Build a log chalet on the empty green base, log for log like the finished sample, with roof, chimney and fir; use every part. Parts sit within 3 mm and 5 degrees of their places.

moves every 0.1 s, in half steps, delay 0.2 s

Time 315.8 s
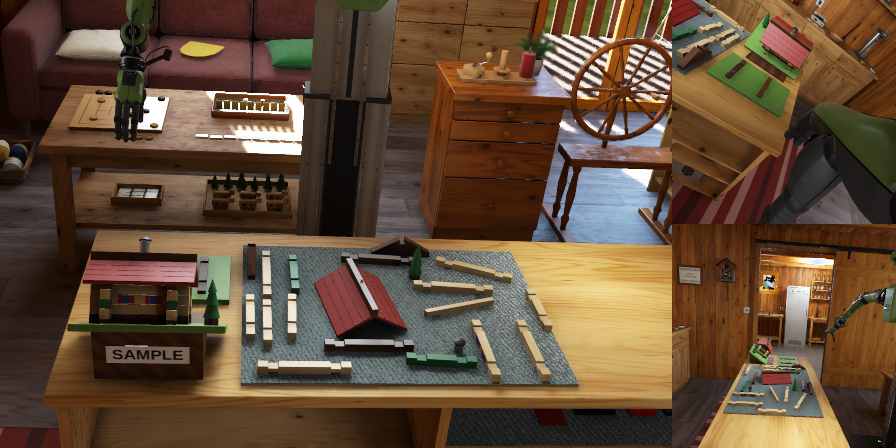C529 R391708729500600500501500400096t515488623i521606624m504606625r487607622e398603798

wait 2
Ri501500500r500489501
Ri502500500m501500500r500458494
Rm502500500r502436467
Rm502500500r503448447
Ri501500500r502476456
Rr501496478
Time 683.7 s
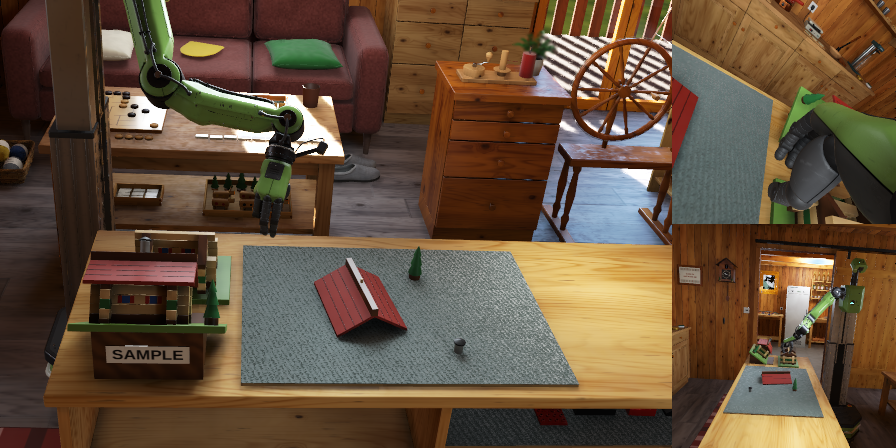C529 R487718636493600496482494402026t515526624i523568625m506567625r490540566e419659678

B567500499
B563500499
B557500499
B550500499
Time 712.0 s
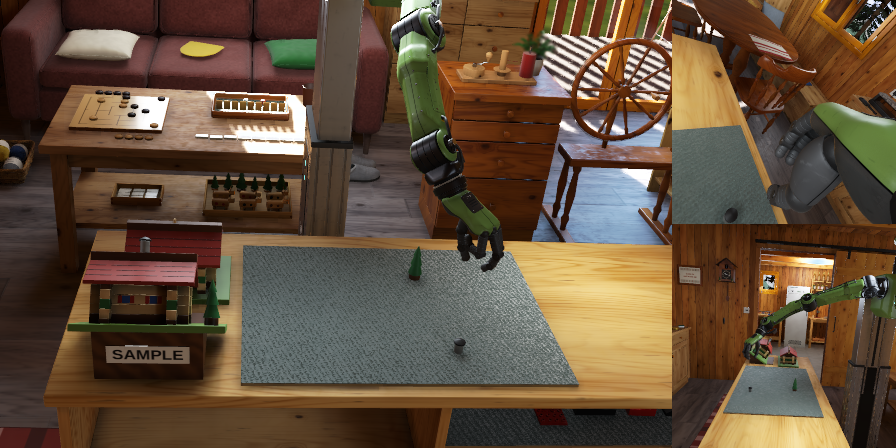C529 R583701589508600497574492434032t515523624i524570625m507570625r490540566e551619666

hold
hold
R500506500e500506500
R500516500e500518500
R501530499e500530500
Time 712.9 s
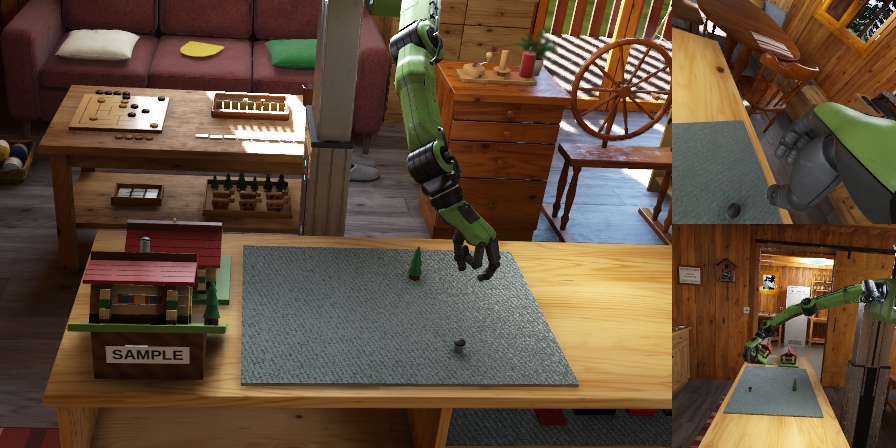C529 R582708589508600497575492434032t515523624i524570625m507570625r490540566e551625666

R501550499e500548500
R500548497e500548500
R500548497e500546500
R500548497e500546500
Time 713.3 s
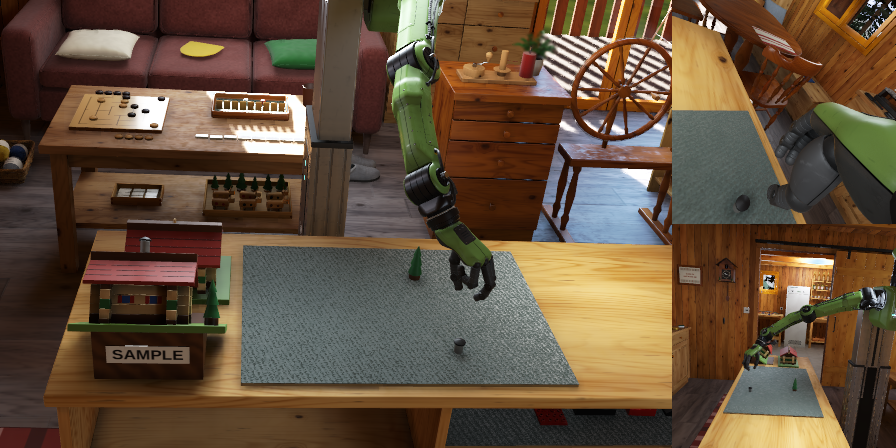C529 R583720589508600496575492434032t515523624i524570625m507570625r490540566e551636666

R501548499e500546500
R501548499e500546500
R500546497e500546500
R500546497e500546500
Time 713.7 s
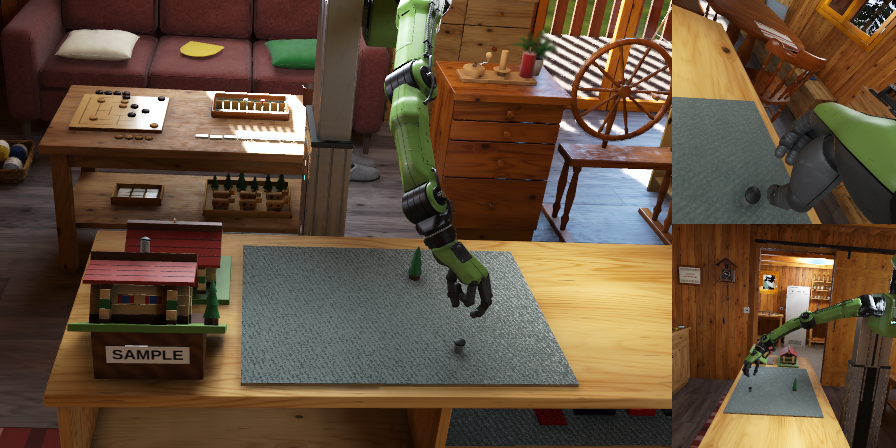C529 R583730589508600497575492434032t515523624i524570625m507570625r490540566e551646666

R500544497e500544500
R500536497e501540499
R500524497e501528499
R500512500
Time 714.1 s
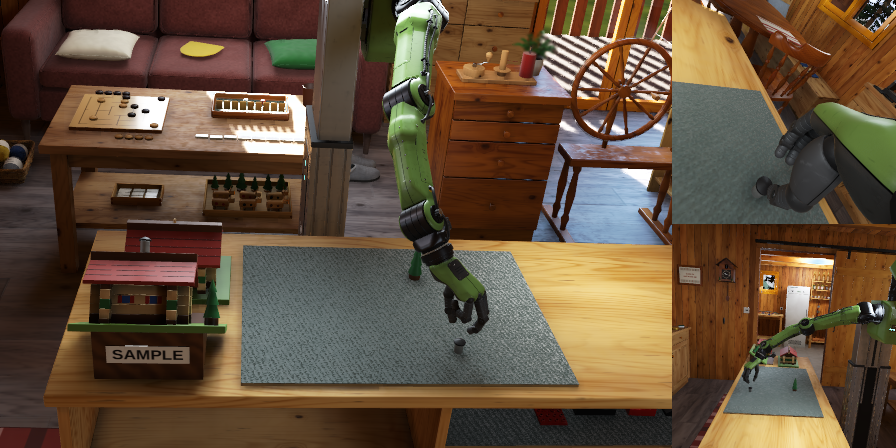C529 R583739589508600497575492434032t515523624i524570625m507570625r490540566e551656666

hold
hold
hold
hold
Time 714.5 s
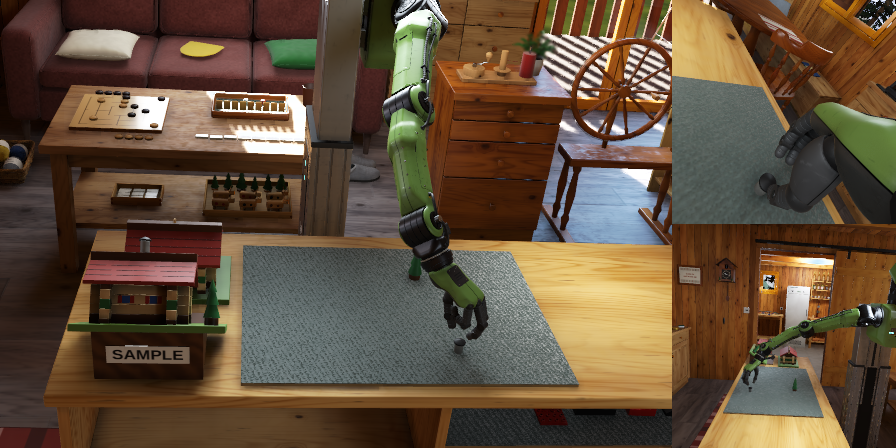C529 R583741589508600497575492434032t515523624i524570625m507570625r490540566e551659666

R500512500499508501500
R501522501499514501500
R500528503499520501500
R500528503496522501500
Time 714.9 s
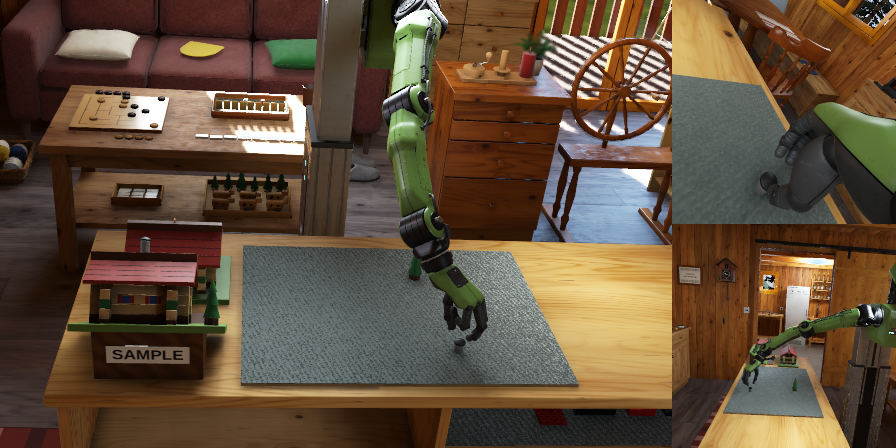C529 R583743589507600497573492432032t515523624i524570625m507570625r490540566e551659666

R499526501496520501500
R501524501496518498500
R500522500496512498500
R500518500496508498500t500503501i499497501m500497501
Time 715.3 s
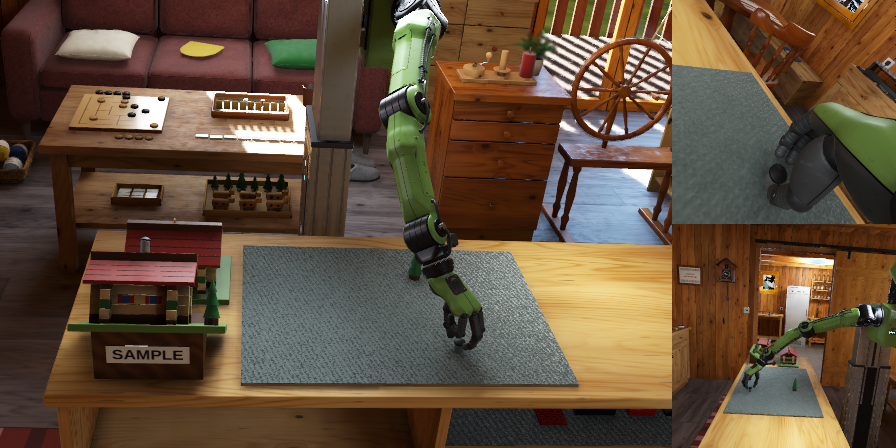C529 R582749589506600494562491422032t515523624i524570625m507570625r490540566e549660666

R499512501497504500500t500504501i499496501m500496501
Ri500495500m500496500
Rt500505500i500493500m500494500
Rt500506500i500493500m500494500
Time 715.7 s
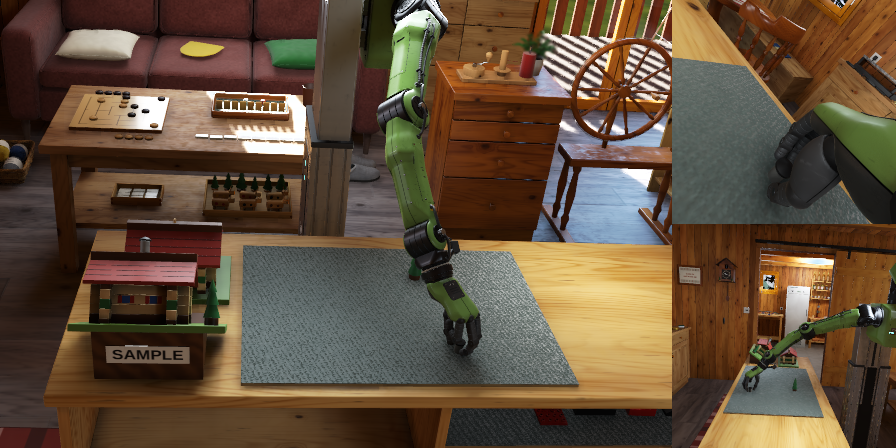C529 R582752589507599491557488419026t515526625i523568626m507567626r490540566e548663667

Ri500494500
Rt500505500i500493500m500494500
Rt500506500i500493500m500494500
Rt500501499i500499499m500494499
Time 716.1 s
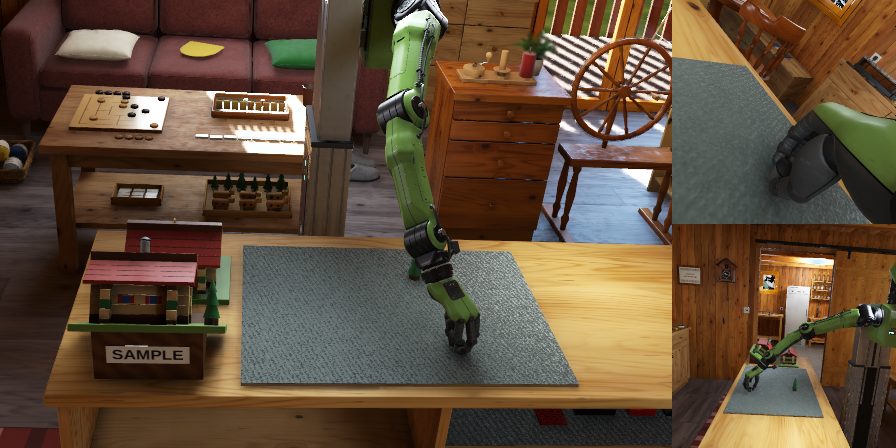C529 R582752589507599491558488419014t515532625i524560626m507561626r490540566e548663668

Rt501506498i499497498m499498498
Rt501511497i499496498m499497498r500501498
Rt501514496i499495499m499497498r500500497
R501498501t501510497i499496499m500497499
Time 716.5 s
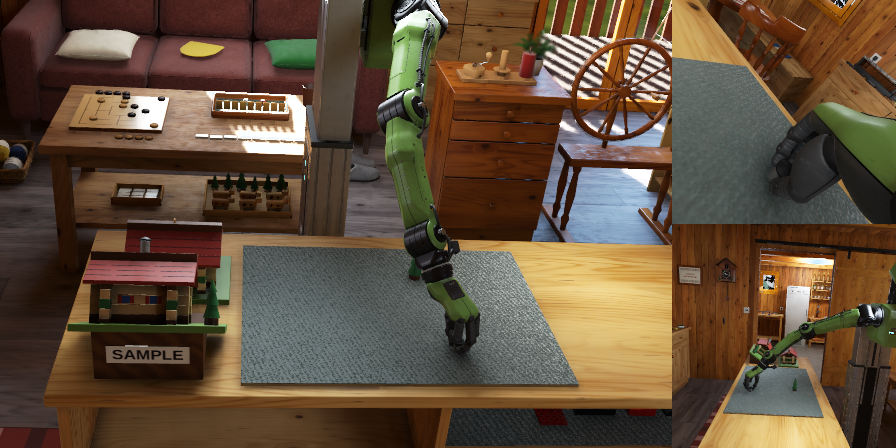C529 R582752589507599491558489419011t515532625i524558625m506558625r490540566e548663667

R503486500503494500500i499495498m500496498r500500497
R501470499507486502500r500500497
R499458496507478502500
R500452494506474500500r500500497
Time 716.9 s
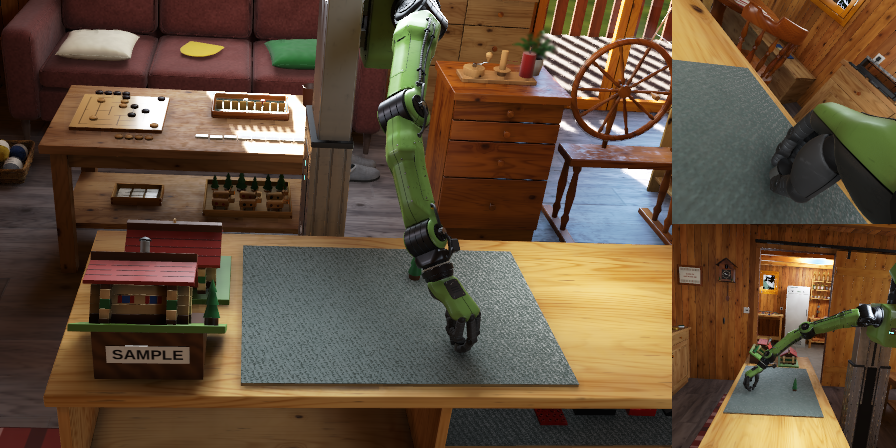C529 R583750589507599492560490421010t515533624i524558626m506559625r490540562e549662667

R508446490506478500500t500510497
R522448488504488502500r500501497
R549472491497500500500i499495498
R575504499490510495500t501510497r500501498
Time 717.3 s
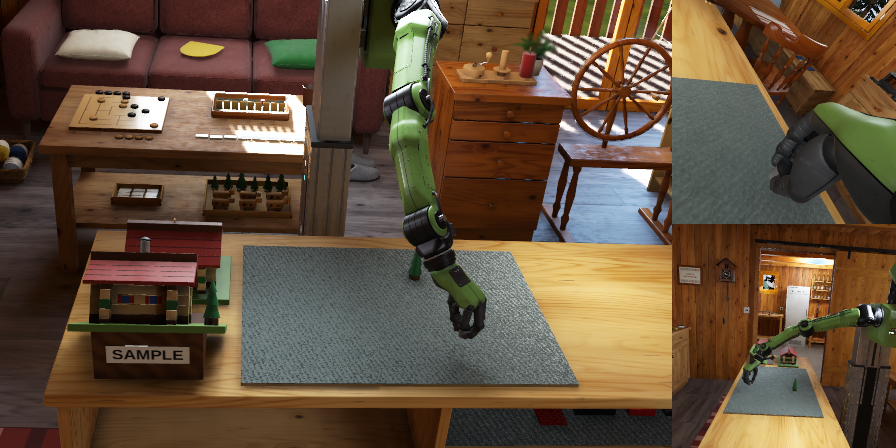C529 R584740587507600498572494431010t515533624i524558625m506559625r490540559e551658665

R597530512482518492500m500495498r500501499
R606540525478524490500t501511497i498494499
R608536542476530489500t501512497r499501499
R602526556478532490500i498494498
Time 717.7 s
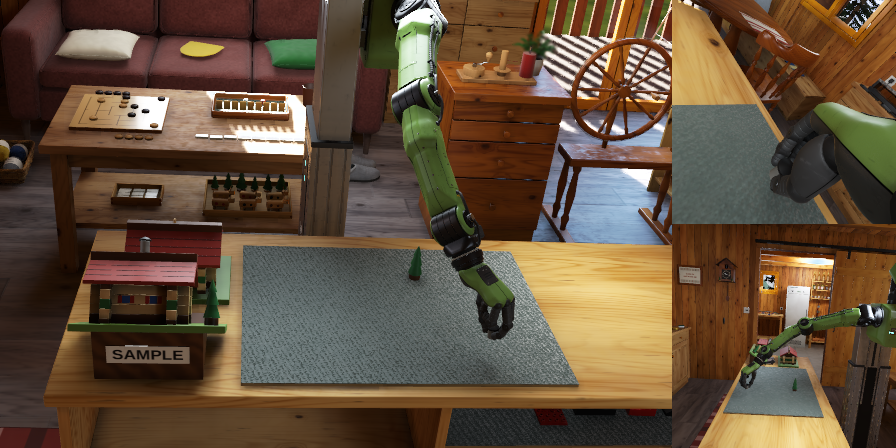C529 R600742588509599489565485426010t515534624i524558625m506559625r490542557e555655664

R593510567479532492500r500501499
R587496575482532492500t501512496
R577482584485532495500
R566470591489534497500
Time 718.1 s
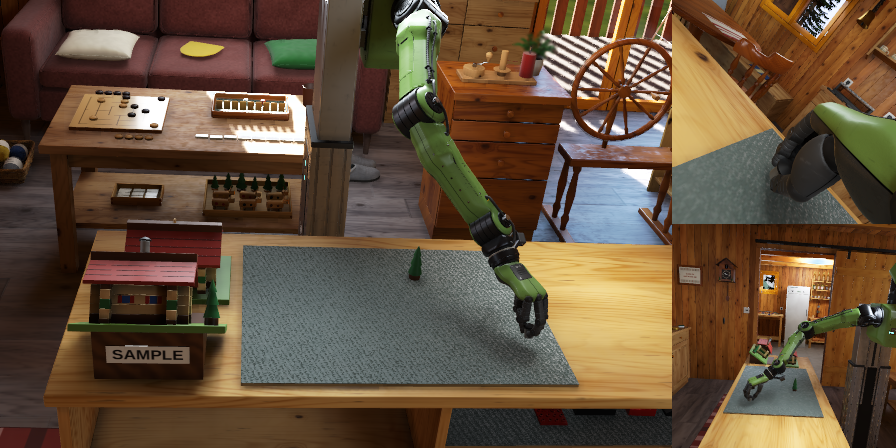C529 R621746600512595471546469417010t515534625i524558626m506559625r490543556e556660666

R556456598490534498500
R545448603494532500500
R529446595497528500500
R517448582499524501500
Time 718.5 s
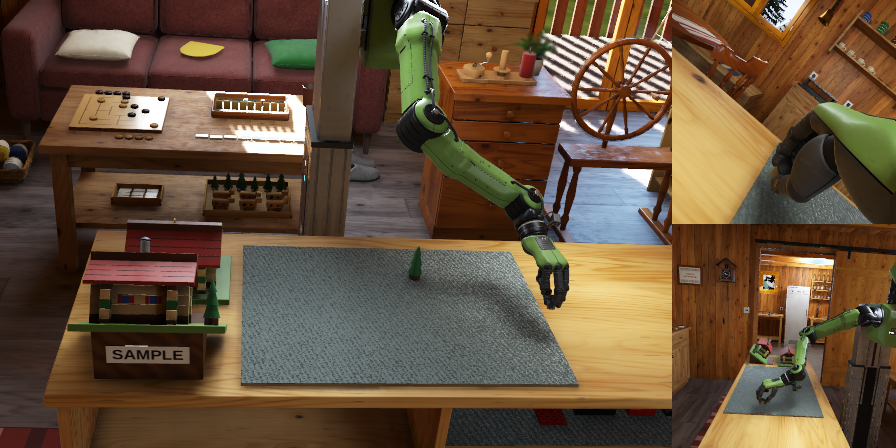C529 R635738619506592461524461411010t515534624i524558626m506559625r490543555e559668669

R508456568500520503500
R502464552501516501500
R500480530501510501500
hold
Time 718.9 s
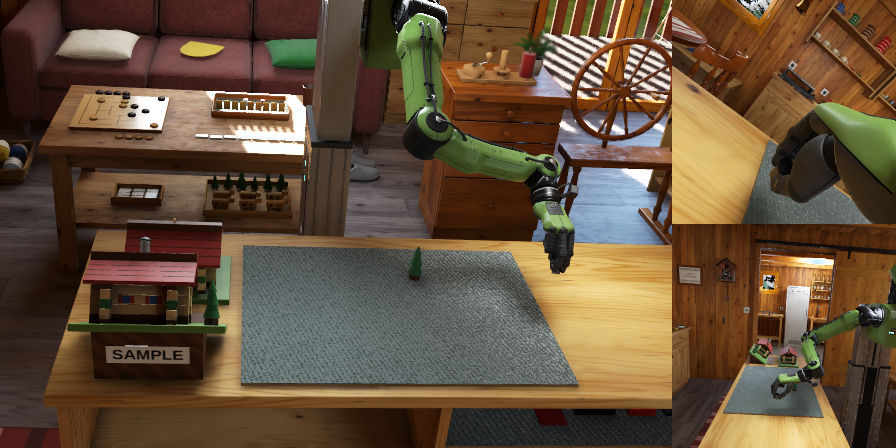C529 R638728636499592461510461408010t515534624i524558626m506559625r490543555e564674672

hold
hold
hold
hold
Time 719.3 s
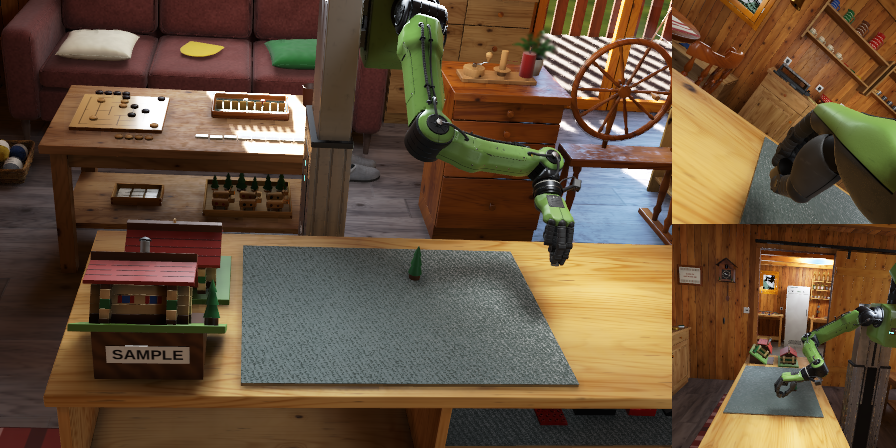C529 R638726638497592461507461408010t515534624i524558626m506559625r490543555e565675673

R500496500
R500486500e500486500
R500472500e500470500
R499456501e500458500
R499446501e500452497
R499442501e500448497
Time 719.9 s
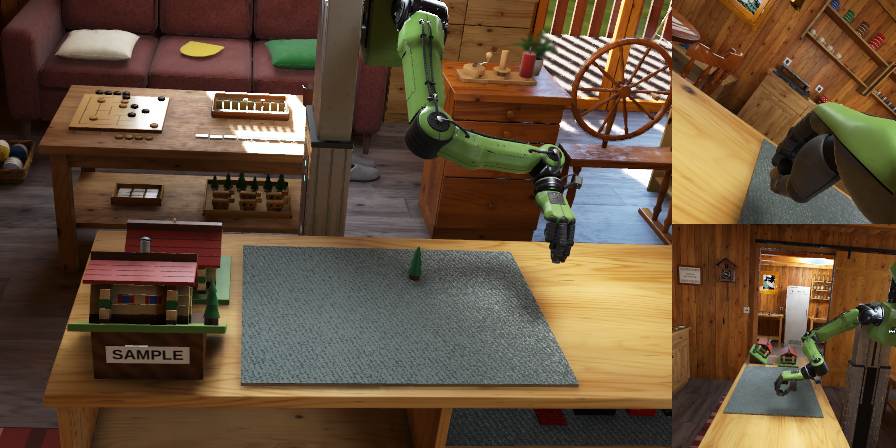C529 R638724638497592461507461408010t515534624i524558626m506559625r490543555e565672673

R499448499e500452497
R499452499e500454500
R499454499e500454500
R497452500e500454500
